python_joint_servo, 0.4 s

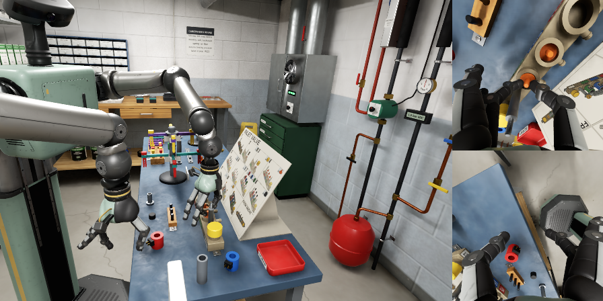R joints 110 49 -120 126 -71 2 -24, 427 -239 86, 1 0 -100, -99 -13 -1, 61, tips 0 -41 144, 23 100 131, 0 38 146, -23 102 129. L joints 101 1 -120 69 -64 21 34, 599 -1 63, 0 -2 -100, 59 81 -2, 8, tips 0 12 144, 23 -79 145, 0 -14 146, -23 -79 145. Torso joints 744. Base. Camera 758 -742 564, -13 93 -35, 99 16 5
right.servo_j([1.923, 0.859, -2.093, 2.194, -1.233, 0.028, -0.416])
right.gripper.move(0.061)
right.move_thumb(0.000, -0.041, 0.144)
right.move_index(0.023, 0.100, 0.131)
right.move_middle(0.000, 0.038, 0.146)
right.move_ring(-0.023, 0.102, 0.129)
left.servo_j([1.760, 0.014, -2.090, 1.202, -1.125, 0.361, 0.598])
left.gripper.move(0.008)
left.move_thumb(0.000, 0.012, 0.144)
left.move_index(0.023, -0.079, 0.145)
left.move_middle(0.000, -0.014, 0.146)
left.move_ring(-0.023, -0.079, 0.145)
torso.move(0.744)
base.move(0.000, 0.000, 0.000)

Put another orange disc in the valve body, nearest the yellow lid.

right.servo_j([1.923, 0.856, -2.092, 2.194, -1.234, 0.028, -0.413])
right.gripper.move(0.062)
right.move_thumb(0.000, -0.041, 0.145)
right.move_index(0.023, 0.104, 0.128)
right.move_ring(-0.023, 0.102, 0.130)
left.servo_j([1.830, 0.107, -2.057, 1.283, -1.180, 0.382, 0.602])
left.gripper.move(0.033)
left.move_thumb(0.000, 0.026, 0.144)
left.move_index(0.023, -0.095, 0.135)
left.move_middle(0.000, -0.025, 0.146)
left.move_ring(-0.023, -0.095, 0.135)
